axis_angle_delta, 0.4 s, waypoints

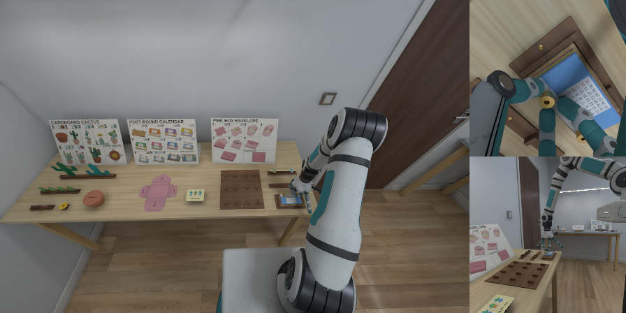R 511 -180 46, 0 0 -100, 3 100 0, 21, tips 0 -19 146, 113 -37 129, 11 15 147, -11 15 147, -106 -34 136. Base. Camera 21 183 936, 66 -2 -75, -3 -100 0

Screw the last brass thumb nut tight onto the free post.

position: 0.0 0.0 0.1; rotation: 0.00 0.00 1.00 48.6; gripper: 2.1; thumb: 0.0 0.0 0.0; index: -0.1 0.0 0.1; middle: -0.1 -0.1 -0.1; ring: 0.0 0.0 0.0; little: -0.4 -0.1 -0.4
base: 0.0 0.0 0.0
